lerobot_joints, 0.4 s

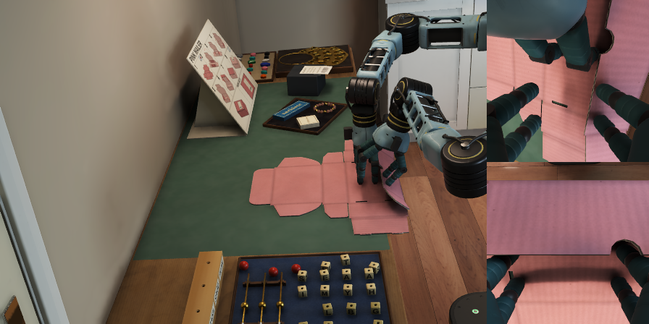R joints 90 24 -100 93 89 -80 -20, 464 -51 816, 0 0 -100, 1 100 0, 93, tips 19 -54 131, 19 55 131, -19 54 131, -19 -54 131. L joints 75 32 -81 119 56 -93 87, 451 55 862, 40 -1 -92, -91 -8 -40, 54, tips 18 35 131, 19 -36 131, -19 -36 131, -19 36 131. Torso joints 604. Base. Camera 585 1425 1640, 12 -88 -46, -99 -7 -11
{"right_j1.pos": 90.1, "right_j2.pos": 23.7, "right_j3.pos": -99.9, "right_j4.pos": 92.9, "right_j5.pos": 89.5, "right_j6.pos": -80.1, "right_j7.pos": -20.0, "right_grip.pos": 83, "right_thumb_x.pos": 19.0, "right_thumb_y.pos": -54.0, "right_thumb_z.pos": 130.8, "right_index_x.pos": 18.6, "right_index_y.pos": 54.7, "right_index_z.pos": 131.2, "right_middle_x.pos": -18.6, "right_middle_y.pos": 53.8, "right_middle_z.pos": 130.9, "right_ring_x.pos": -18.6, "right_ring_y.pos": -54.5, "right_ring_z.pos": 131.1, "left_j1.pos": 75.2, "left_j2.pos": 32.0, "left_j3.pos": -81.2, "left_j4.pos": 118.7, "left_j5.pos": 55.8, "left_j6.pos": -93.3, "left_j7.pos": 87.4, "left_grip.pos": 48, "left_thumb_x.pos": 18.4, "left_thumb_y.pos": 34.5, "left_thumb_z.pos": 130.5, "left_index_x.pos": 18.6, "left_index_y.pos": -35.8, "left_index_z.pos": 131.1, "left_middle_x.pos": -18.6, "left_middle_y.pos": -35.9, "left_middle_z.pos": 131.1, "left_ring_x.pos": -18.6, "left_ring_y.pos": 35.5, "left_ring_z.pos": 131.2, "t1.pos": 603.9, "forward.pos": 0.0, "left.pos": 0.0, "turn_left.pos": 0.0}

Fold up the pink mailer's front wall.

{"right_j1.pos": 89.9, "right_j2.pos": 23.0, "right_j3.pos": -100.7, "right_j4.pos": 92.8, "right_j5.pos": 88.7, "right_j6.pos": -80.3, "right_j7.pos": -19.5, "right_grip.pos": 82, "right_thumb_x.pos": 19.4, "right_thumb_y.pos": -54.5, "right_thumb_z.pos": 130.5, "right_index_x.pos": 18.6, "right_index_y.pos": 53.6, "right_index_z.pos": 132.2, "right_middle_x.pos": -18.6, "right_middle_y.pos": 53.8, "right_middle_z.pos": 131.9, "right_ring_x.pos": -18.6, "right_ring_y.pos": -54.0, "right_ring_z.pos": 131.2, "left_j1.pos": 75.1, "left_j2.pos": 32.5, "left_j3.pos": -80.8, "left_j4.pos": 127.5, "left_j5.pos": 55.8, "left_j6.pos": -99.0, "left_j7.pos": 94.2, "left_grip.pos": 54, "left_thumb_x.pos": 18.5, "left_thumb_y.pos": 38.6, "left_thumb_z.pos": 131.7, "left_index_x.pos": 18.6, "left_index_y.pos": -38.0, "left_index_z.pos": 131.1, "left_middle_x.pos": -18.6, "left_middle_y.pos": -38.0, "left_middle_z.pos": 131.1, "left_ring_x.pos": -18.6, "left_ring_y.pos": 37.8, "left_ring_z.pos": 131.2, "t1.pos": 602.9, "forward.pos": -0.1, "left.pos": 0.0, "turn_left.pos": 0.0}
